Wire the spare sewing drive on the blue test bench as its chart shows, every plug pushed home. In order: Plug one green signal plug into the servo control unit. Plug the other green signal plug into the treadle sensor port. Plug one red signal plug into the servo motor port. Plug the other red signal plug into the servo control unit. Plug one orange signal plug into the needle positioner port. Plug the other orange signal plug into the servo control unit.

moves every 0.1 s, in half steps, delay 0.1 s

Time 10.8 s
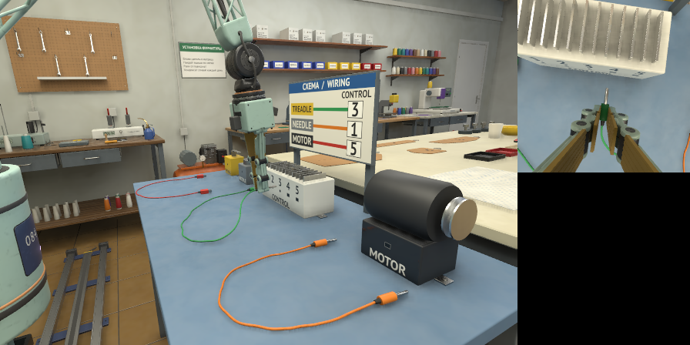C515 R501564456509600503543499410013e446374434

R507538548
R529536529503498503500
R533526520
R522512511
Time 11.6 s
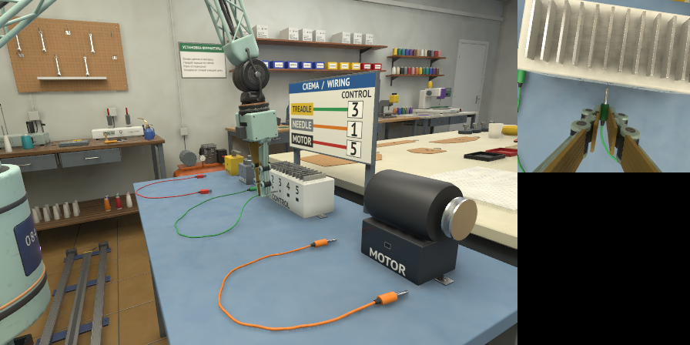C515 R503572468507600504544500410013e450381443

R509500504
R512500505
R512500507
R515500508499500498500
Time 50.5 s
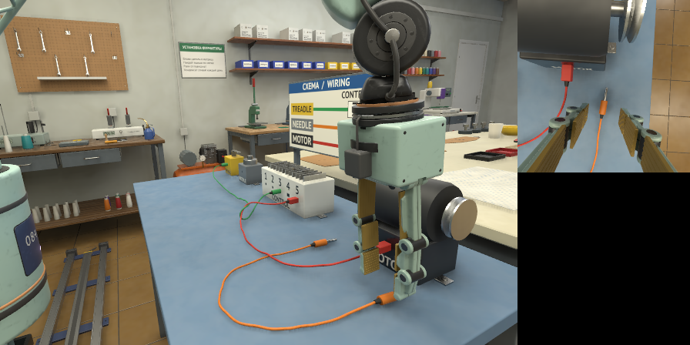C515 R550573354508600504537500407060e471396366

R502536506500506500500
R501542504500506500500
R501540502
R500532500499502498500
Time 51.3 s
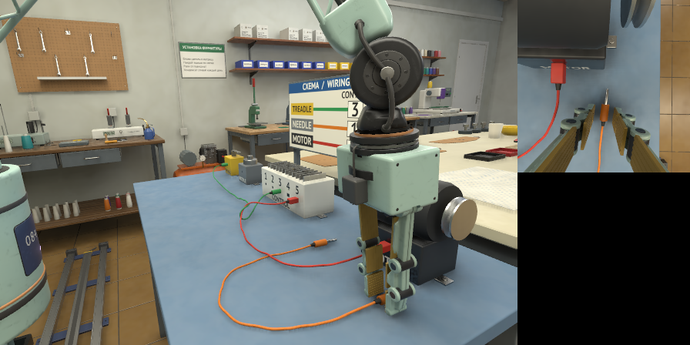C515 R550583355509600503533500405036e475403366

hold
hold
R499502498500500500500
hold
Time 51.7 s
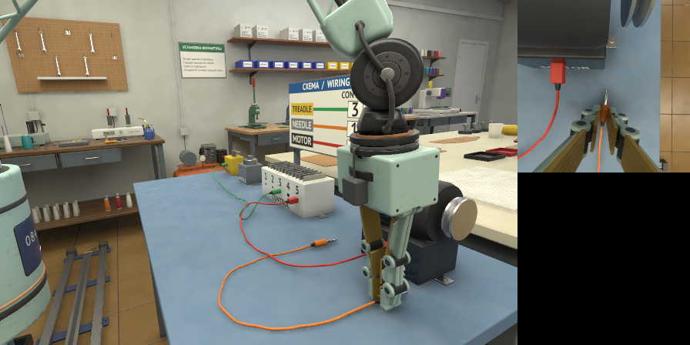C515 R550583355509600503533500405013e475403366

hold
hold
R500484500
R499464502
R494438514
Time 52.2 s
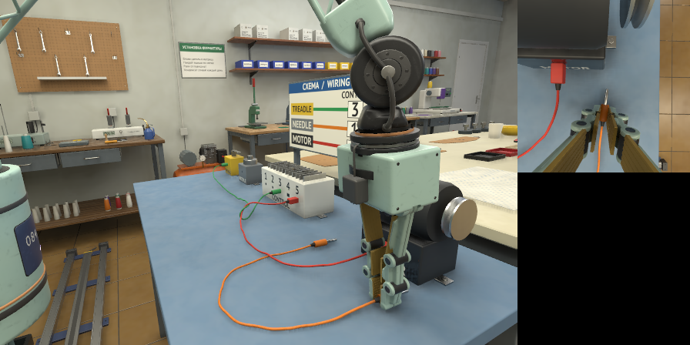C515 R550581355509600503533500405013e475402366

R485426529
R470430558
R462444581501498502500
R455466600
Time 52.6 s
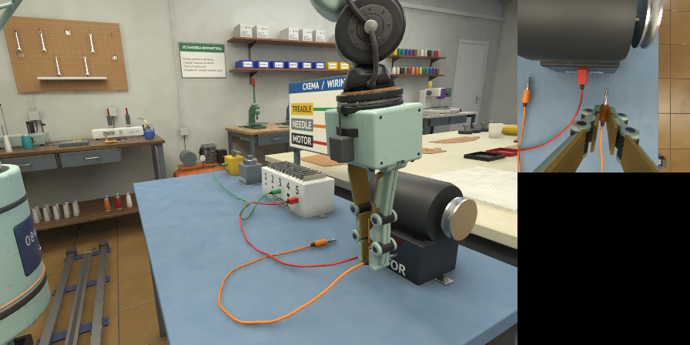C515 R546567363510599503533500405013e468391371

R450482605501498504500
R449494608501498504500
R449498609503496503500
R447500610
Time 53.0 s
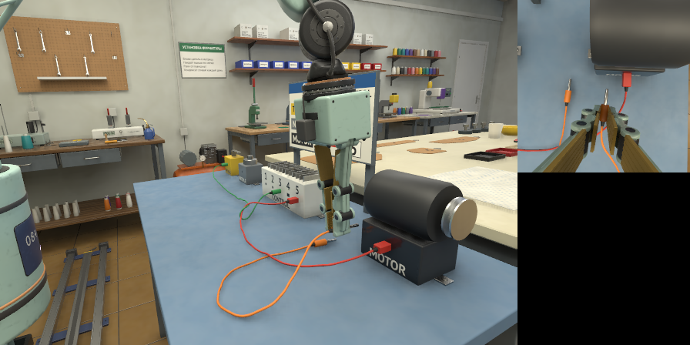C515 R536564384509600502534499406013e462383384

R447502608
R449500608502498501500
R449500609
R449500609503496503500
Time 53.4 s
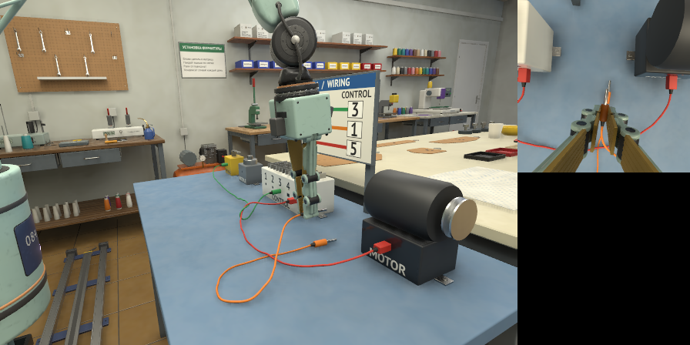C515 R525564406510600502536499407013e458378399

R449502608
R449500608
R447500610502498501500
R449500609
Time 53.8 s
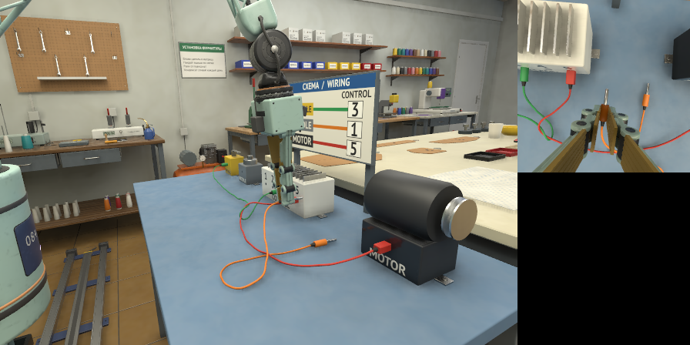C515 R515564429509600502537499407013e454375414

R449502608502496501500
R449502608
R447500610
R449500609503498503500
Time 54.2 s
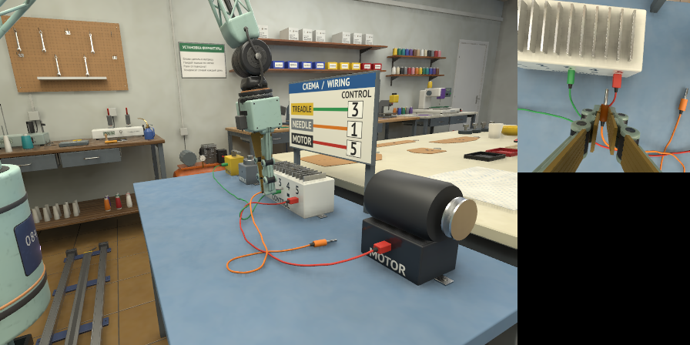C515 R504564451509600502539499408013e448374429

R449500609
R449500609503498503500
R449500609502498501500
R449500609502496501500
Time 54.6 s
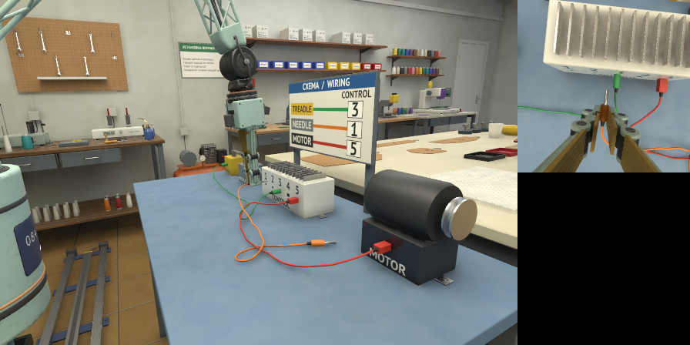C515 R493564473508600502540499408013e441374444

R449500609
R449500608504498501500
R449500608504498501500
R449500609
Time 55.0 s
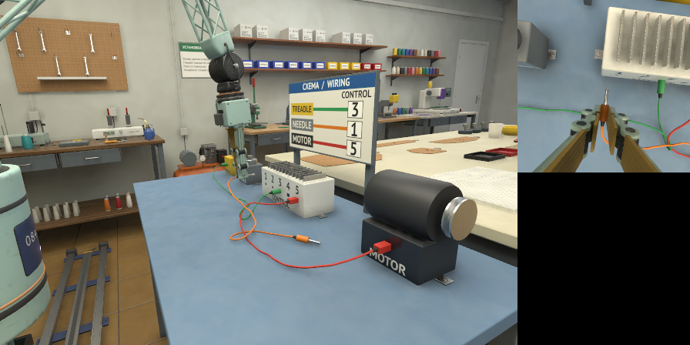C515 R483563495509600502541498409013e433374459

R449502609503496503500
R449502608
R449502609
R451506609504498501500
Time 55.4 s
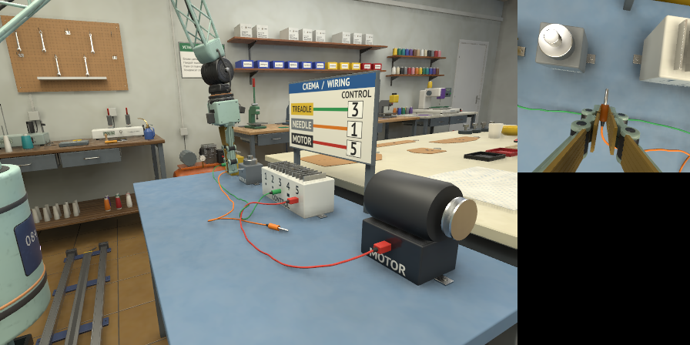C515 R472564518508600502543499410013e425377472

R458512603
R474526580
R491536557
R511536532
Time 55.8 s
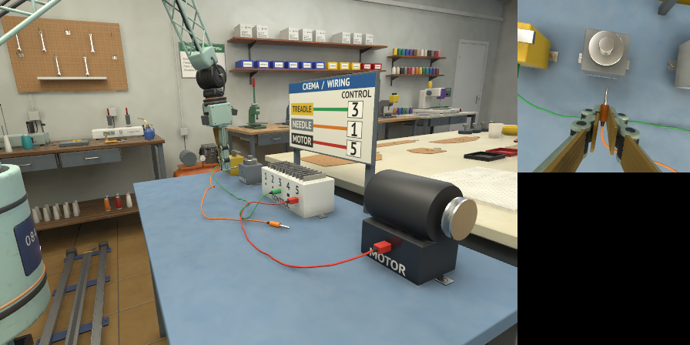C515 R465566535508600502543498410013e418382485

R520530519
R517516508
R509508502
hold
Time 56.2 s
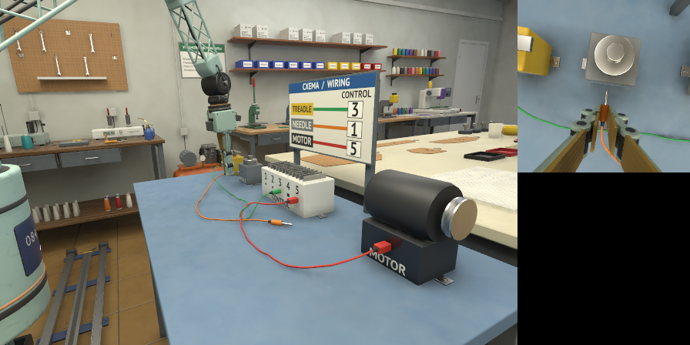C515 R468572540507600504543500410013e422388489

hold
R504500501
R507498502
R512500505
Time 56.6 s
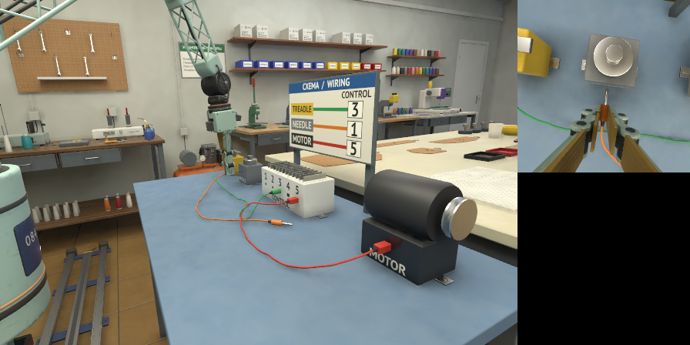C515 R468572540508600504544501410013e422388489

R514500506
R517500508
R519500509
R522498511
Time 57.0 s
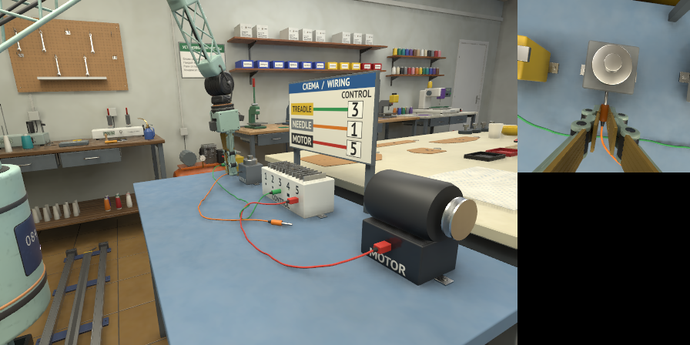C515 R471572541507600504544500410013e423389489

R522498511
R522500511
R522500513
R522500513
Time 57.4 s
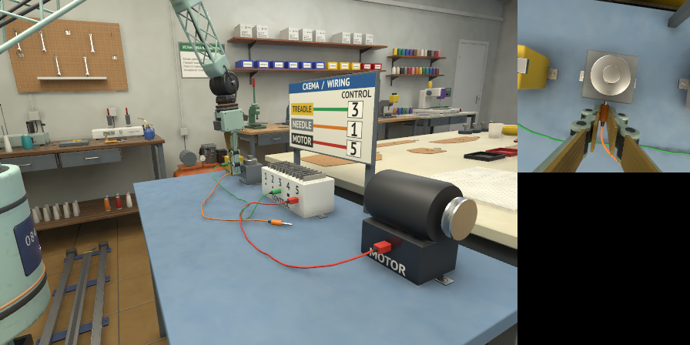C515 R475572543506600503544500410013e425391489

R522498511
R517498510
hold
R505498505
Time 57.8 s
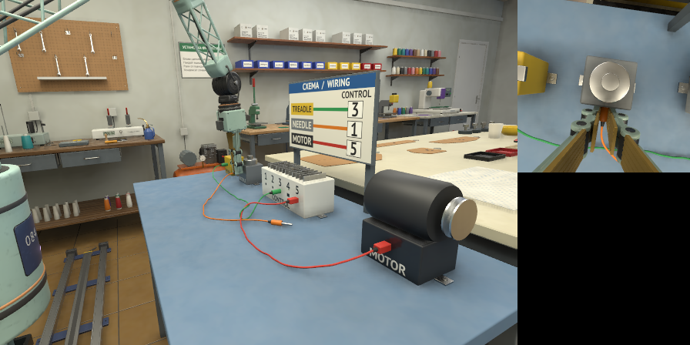C515 R477572544506600503544500410013e426392489

R498498501
hold
R498498499
hold
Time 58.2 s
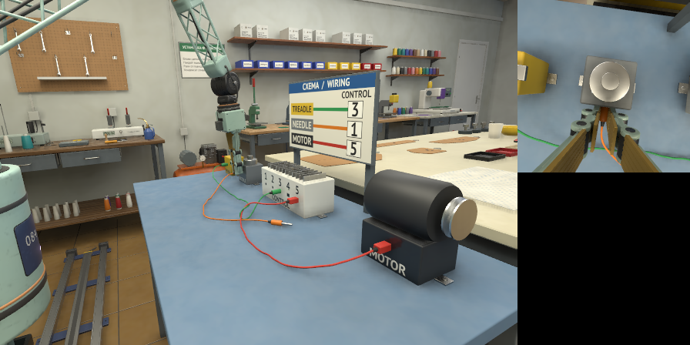C515 R476572544508600504544501410013e426391489

R498498499499500498500
hold
hold
R500500500
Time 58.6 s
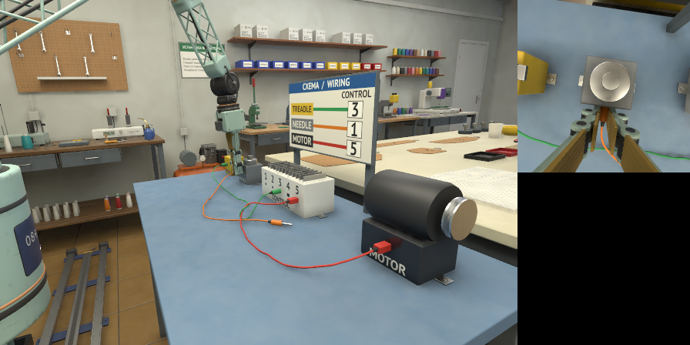C515 R476572544508600504544500410013e425391490

hold
hold
hold
R500500500500500500516
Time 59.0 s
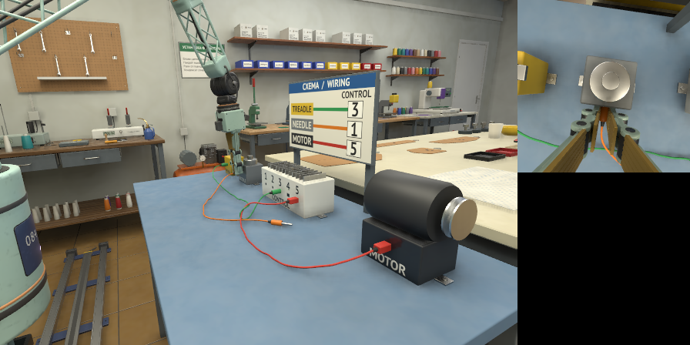C515 R476572544508600504544500410013e425391490

hold
hold
hold
R498498501
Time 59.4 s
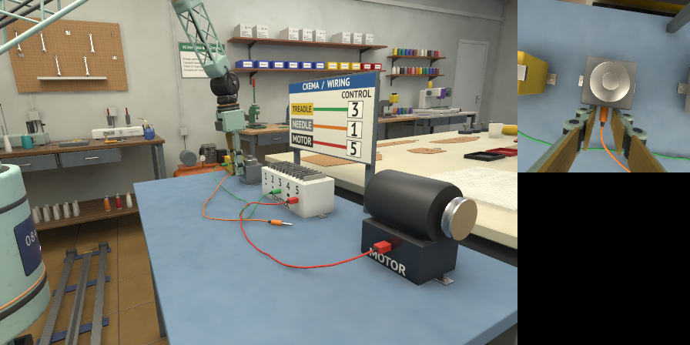C515 R476572544508600504544500410029e425391490

R493486496
R485472492
R485464477
R493466460
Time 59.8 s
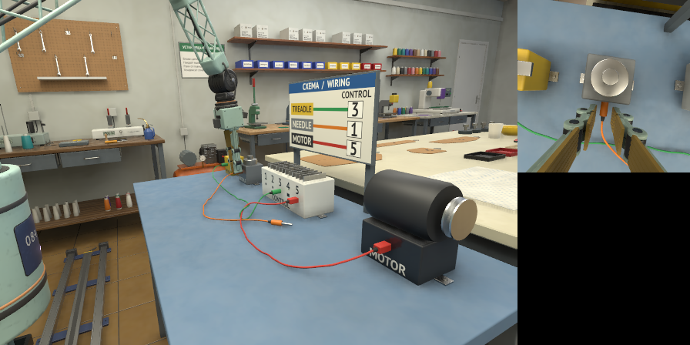C515 R474569543509600504544500410029e424389488

R508474431501508502500
R522482409501516502500
R533492393499524502500
R536496390499526502500
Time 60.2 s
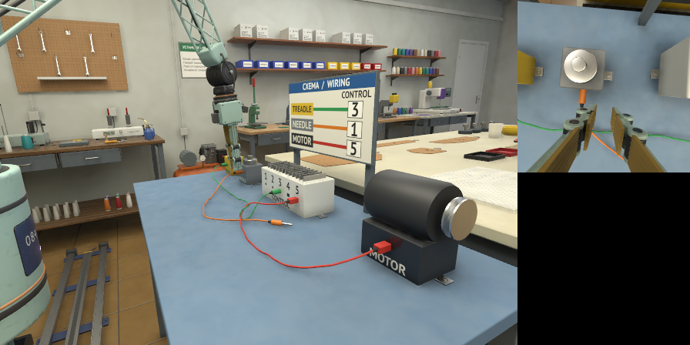C515 R477564528509600504537501407029e424381480

R540498389498528501500
R540500389498528501500
R540502389496528501500
R540500389496528501500
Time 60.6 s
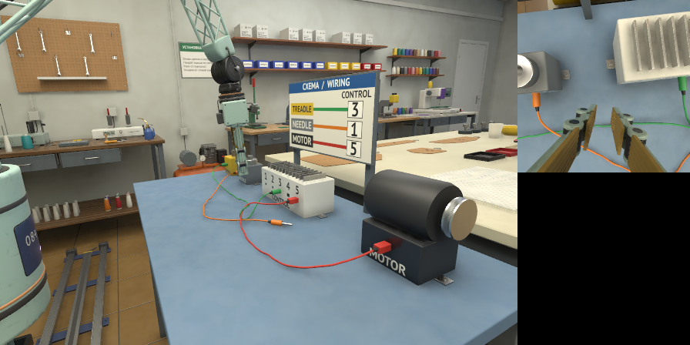C515 R485564505508600504518502402029e431377467

R540500389496528499500
R538500390496528499500
R540500389496530499500
R540500389496530499500
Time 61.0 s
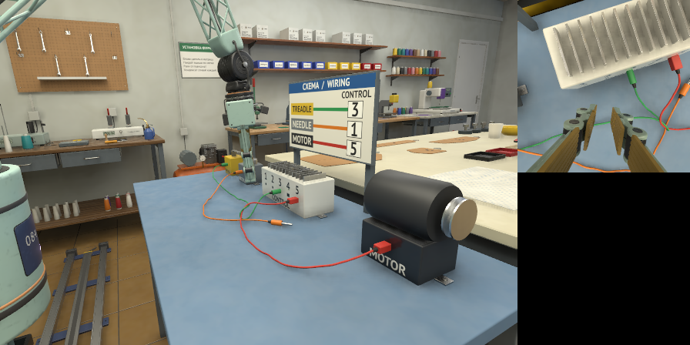C515 R492564485508600502500502400029e438375454

R540500389498528499500
R540502389498528499500
R540502389496528501500
R540506391496528501500
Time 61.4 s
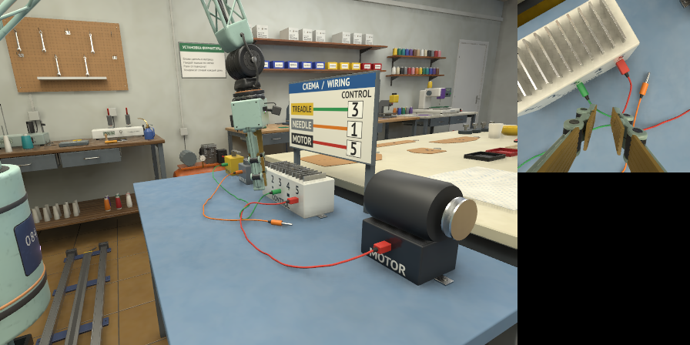C515 R501564459508600500477502403029e444374440

R536518399496524499500
R531530410496518499500
R523540442496510499500
R513540472
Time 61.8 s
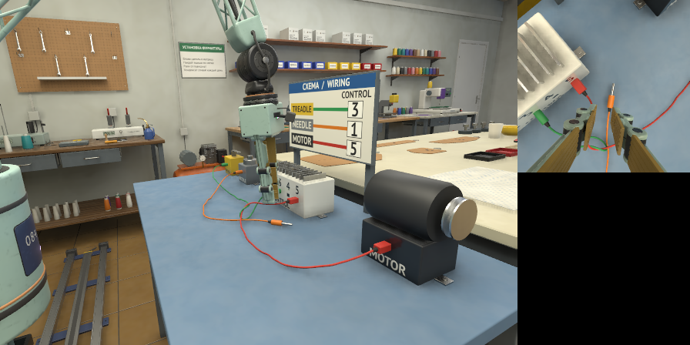C515 R508568439507600498462501407029e452377427

R505526495
R500512500
hold
R500498500499500498500
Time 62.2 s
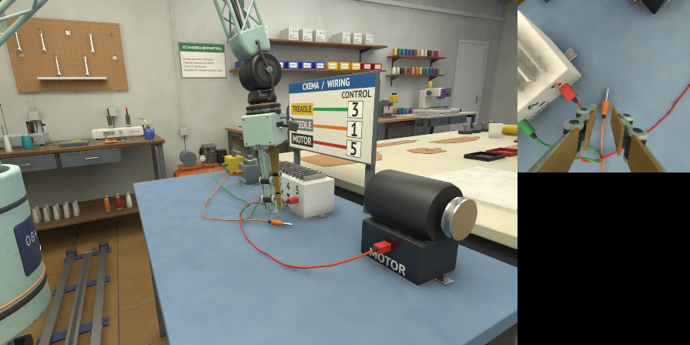C515 R509573437507600497462500408029e456381426

hold
hold
R502510499500500500497
R501522498
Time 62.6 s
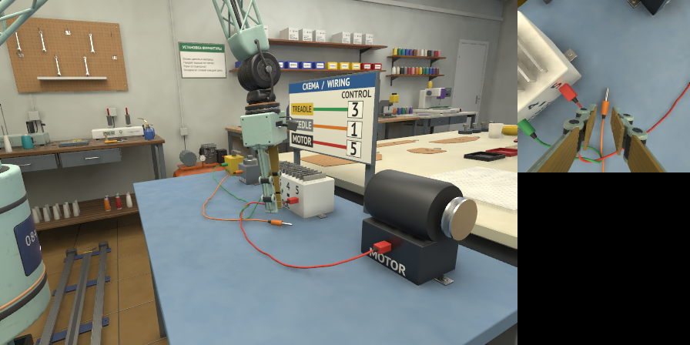C515 R509573437508600497462500408029e456381426

R501538498
R499544498
R499542498
R502530499
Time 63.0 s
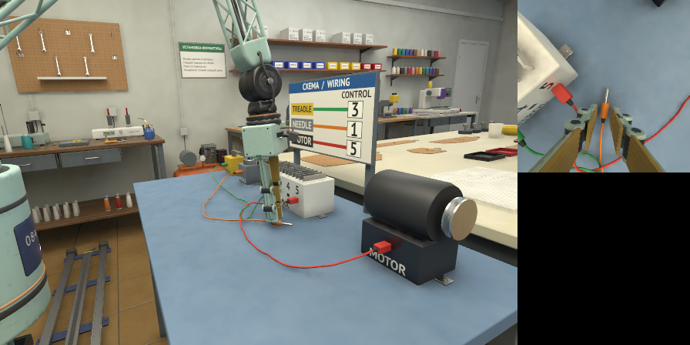C515 R509579437508600497462500408026e460386427

R500514500
hold
R500504500500500500474
hold
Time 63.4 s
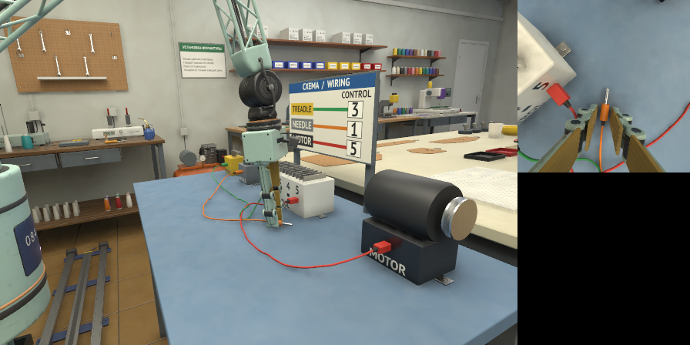C515 R509583437508600497462500408026e462388428

hold
hold
hold
hold
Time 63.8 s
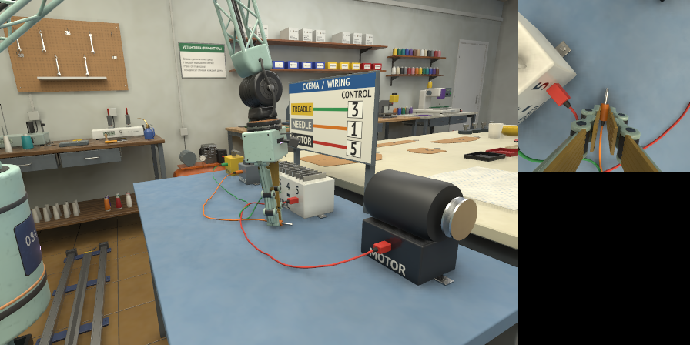C515 R509583437508600497461500408013e462388428

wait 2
R499488498
R499470496
R496440495500496500500
R493424498500492500500
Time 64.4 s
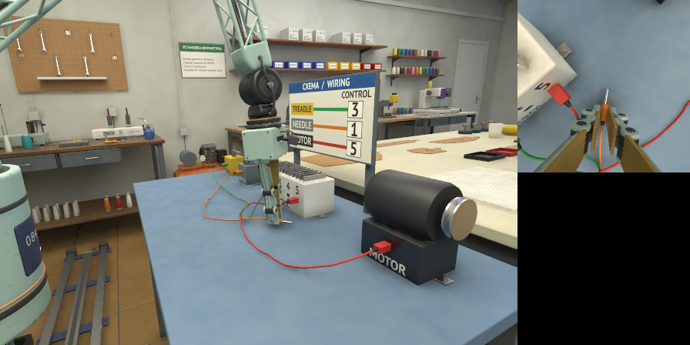C515 R509580436508600497462500408013e461386427

R487420512500482500500
R478430533498474501500
R471450560499468502500
R462464581499464502500
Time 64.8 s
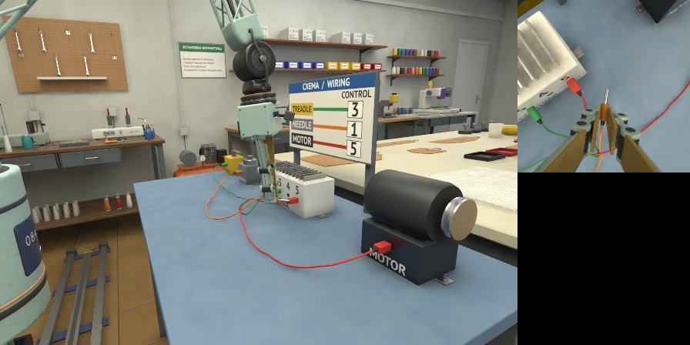C515 R507567438509600498470501405013e450374425

R459482590501464502500
R458490595501464502500
R458498595502462501500
R458500597503462503500
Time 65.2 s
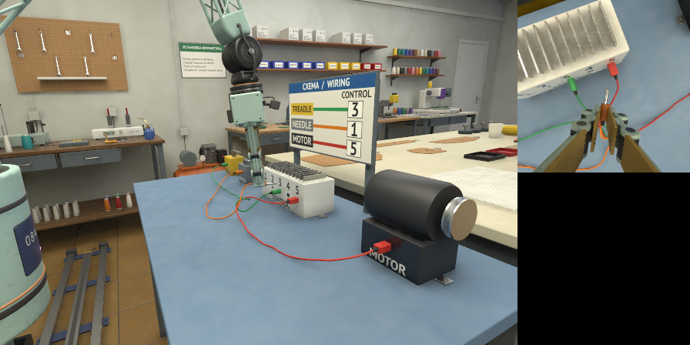C515 R498560456510600499498499400013e441370436

R458504597502464501500
R462508596502464501500
R469518590504464501500
R479528581505468503500
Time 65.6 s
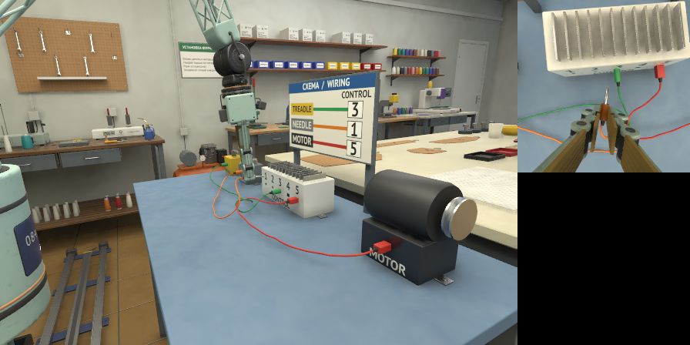C515 R490560476509600500524498403013e436371448

R497544557505474503500
R512554534502482501500
R524548518
R524532512504498499500
